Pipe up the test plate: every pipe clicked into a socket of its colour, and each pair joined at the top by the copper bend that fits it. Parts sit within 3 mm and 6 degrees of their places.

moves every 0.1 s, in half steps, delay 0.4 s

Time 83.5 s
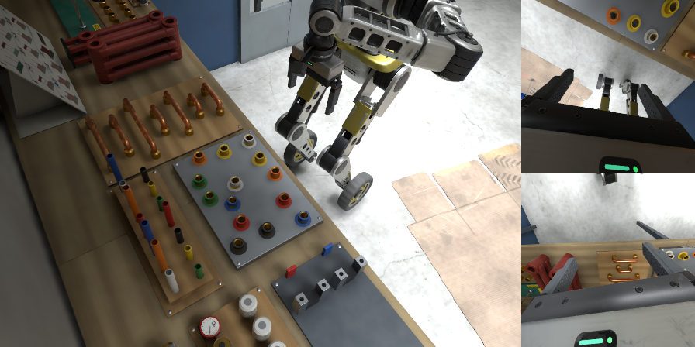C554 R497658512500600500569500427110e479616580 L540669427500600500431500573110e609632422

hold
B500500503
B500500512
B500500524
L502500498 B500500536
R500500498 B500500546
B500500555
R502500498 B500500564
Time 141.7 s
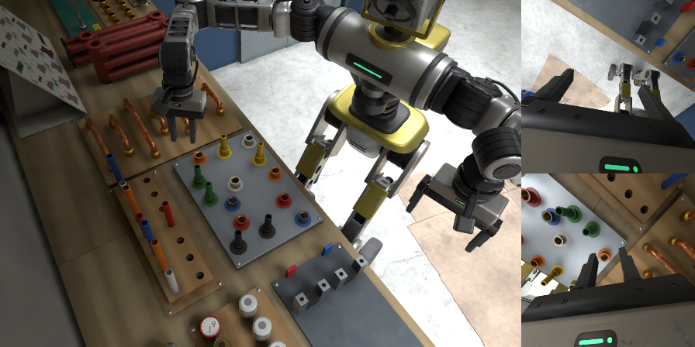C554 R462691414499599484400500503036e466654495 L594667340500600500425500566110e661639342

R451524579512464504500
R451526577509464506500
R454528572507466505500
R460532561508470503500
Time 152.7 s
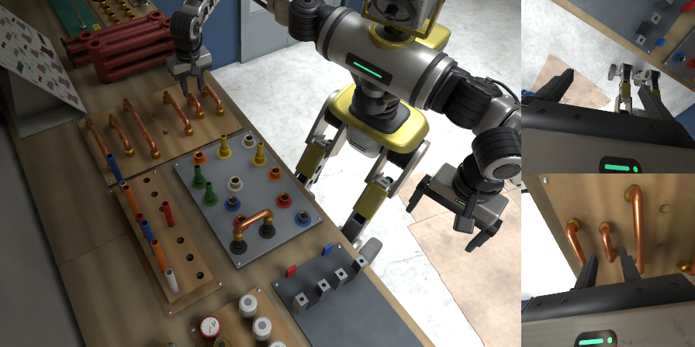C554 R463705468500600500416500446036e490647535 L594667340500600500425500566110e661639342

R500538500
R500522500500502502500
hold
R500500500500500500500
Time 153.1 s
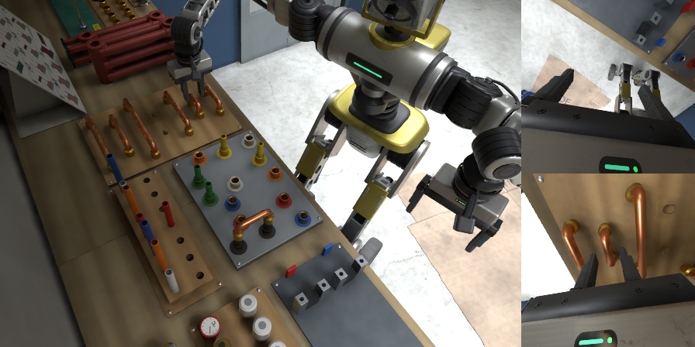C554 R462711468501600500416500446036e489647534 L594667340500600500425500566110e661639342

R500500500500500500464
hold
hold
hold
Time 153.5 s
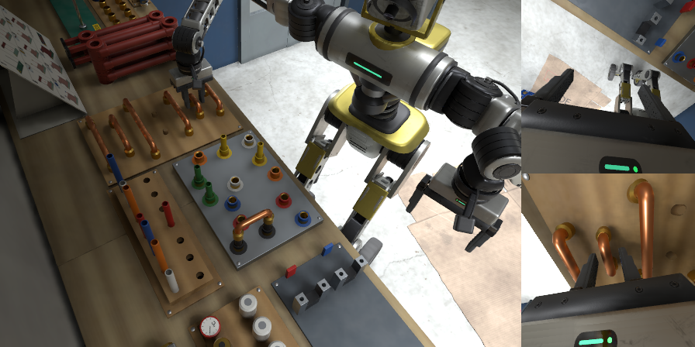C554 R462716468500600500416500446036e488646534 L594667340500600500425500566110e661639342

R500496500
R500474500
R500450498
R502442486
R507444471
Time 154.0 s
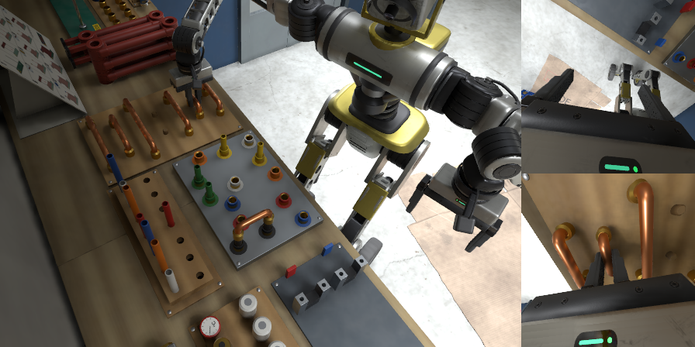C554 R462715468500600500416500446014e488646534 L594667340500600500425500566110e661639342

R511446445
R514450421
R517458407
R517464404
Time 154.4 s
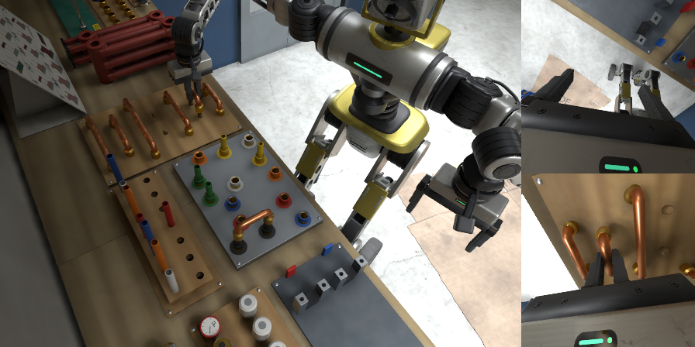C554 R463707467500600500416499446014e489646534 L594667340500600500425500566110e661639342

R517468404e444500408
R520472402e452494403 Le502496502
R520476402e461490401
R520480402
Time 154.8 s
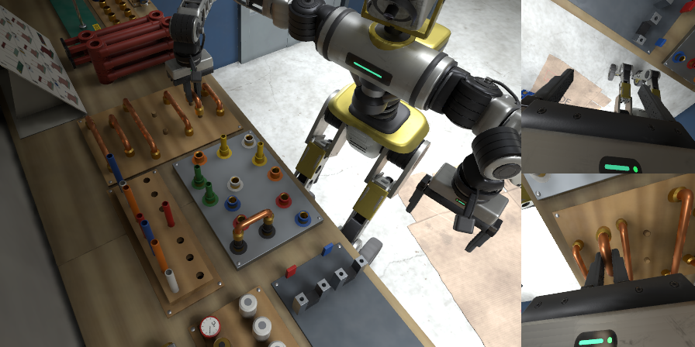C554 R466696449500600500416500446014e475648518 L594667340500600500425500566110e661639342

R520482400
R518486400
R518490400
R520496402
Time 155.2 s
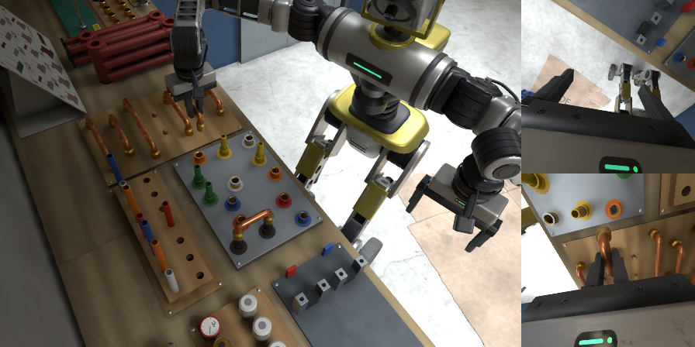C554 R470690428500600500416500446014e466647496 L594667340500600500425500566110e661639342

R518504412
R514512425
R510520451
R504522474
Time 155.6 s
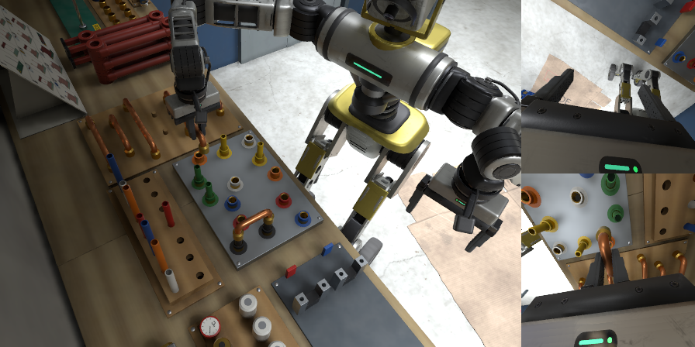C554 R474687406500600500416500446014e464646474 L594667340500600500425500566110e661639342

R501514492
hold
hold
hold
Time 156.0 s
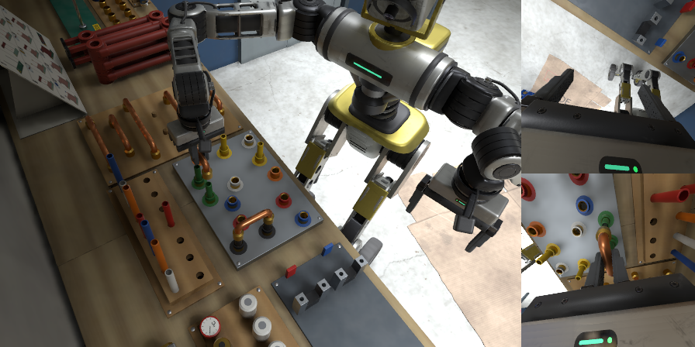C554 R476690393500600500416500446014e465647463 L594667340500600500425500566110e661639342

R500508500
R500516500
R500520500
R500518500
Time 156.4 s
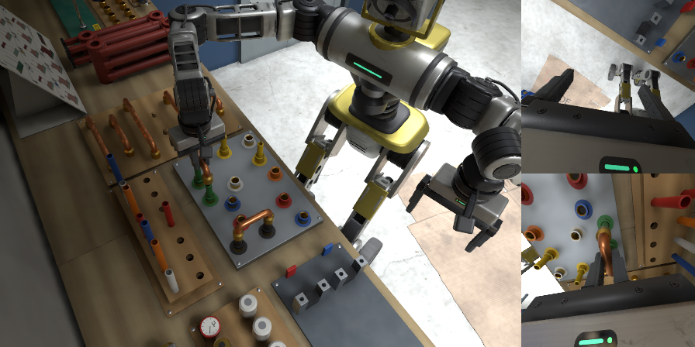C554 R476692392500600500416500446014e465647463 L594667340500600500425500566110e661639342

R500518502500498500500
R500520502
R500520500
R500516500
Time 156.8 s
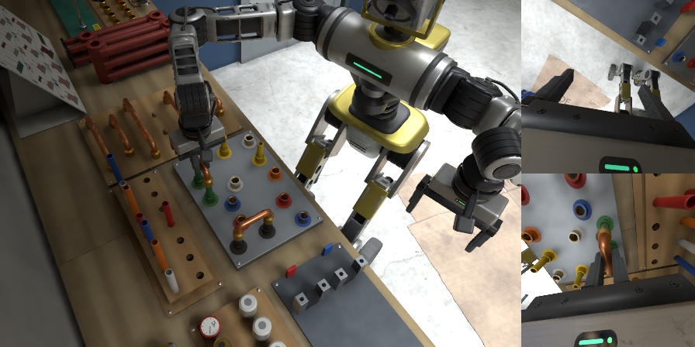C554 R476695392500600500416500446014e465649463 L594667340500600500425500566110e661639342

R500508500
hold
hold
R500502500500500498522
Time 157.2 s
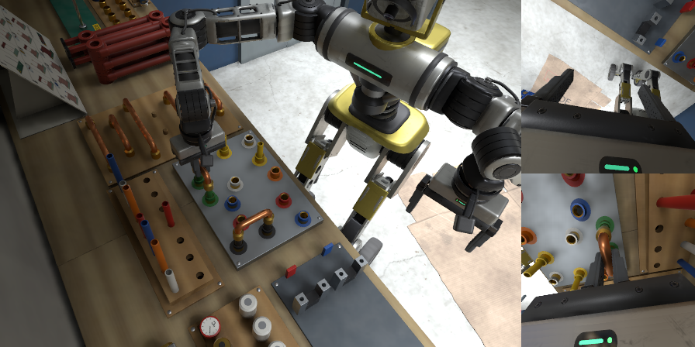C554 R476699392500600500416500446014e465651463 L594667340500600500425500566110e661639342

R500500500
R500498500
R500492500
R500470500
R500450502
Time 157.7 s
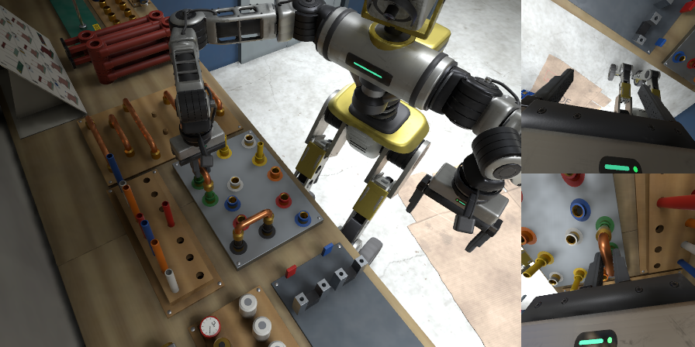C554 R476699392500600500416500446036e465651463 L594667340500600500425500566110e661639342

R501446518
R499456542
R497472572
R497486595
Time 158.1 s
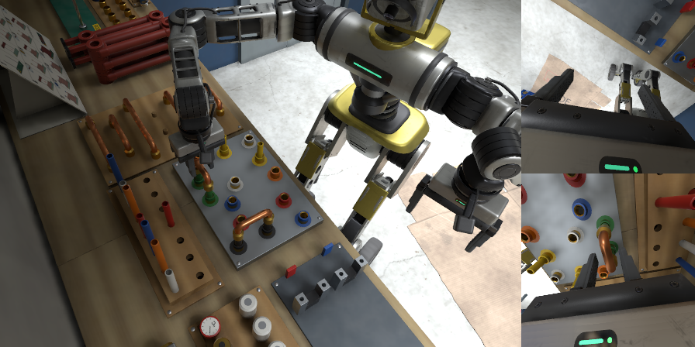C554 R476693392500600500416500446036e465648463 L594667340500600500425500566110e661639342

R497498609
R497504611502500500500e507498612
R497510609
R499514609
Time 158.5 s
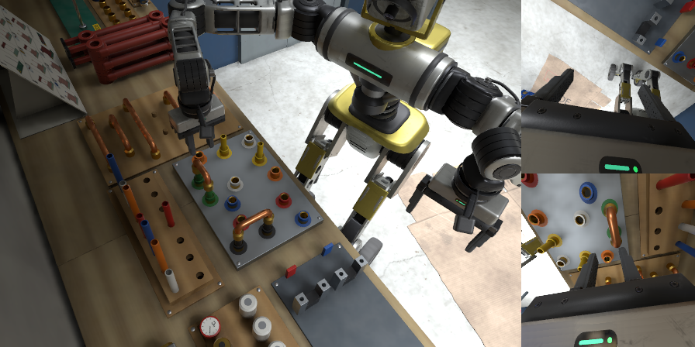C554 R476687406500600499416500446036e464646476 L594667340500600500425500566110e661639342

R497518609
R497518607
R497522607
R497526607
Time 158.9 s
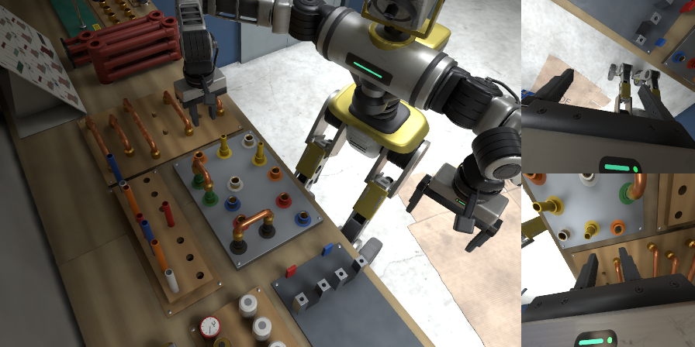C554 R476688430500600500416500446036e467647501 L594667340500600500425500566110e661639342

R498530605
R496534601
R498540591e583496574
R498542577e574498556
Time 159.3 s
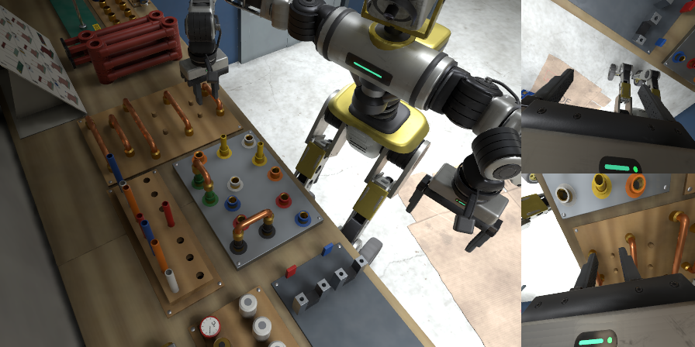C554 R475693453500600500416500446036e480647525 L594667340500600500425500566110e661639342

R498536548500502500500
R498530526
R498516510
hold
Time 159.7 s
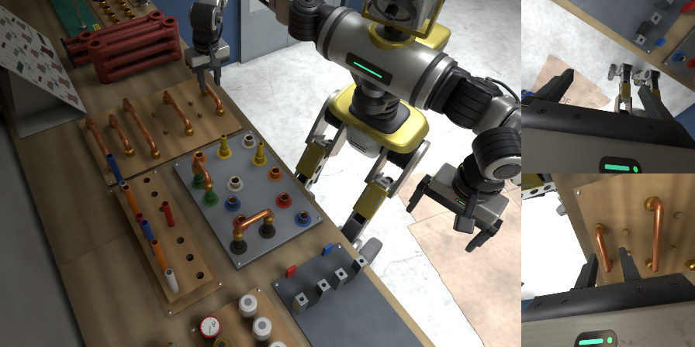C554 R475701472500600500416500446036e498646541 L594667340500600500425500566110e661638342

R500500500
hold
R500504498
R500524500
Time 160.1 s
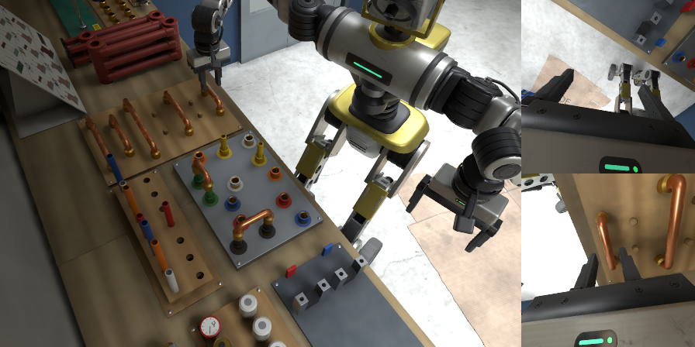C554 R475705476500600500416500446036e501646543 L594667340500600500425500566110e661639342

R500544500
R500548498
R500538498
R502522500
R502508500500498500500
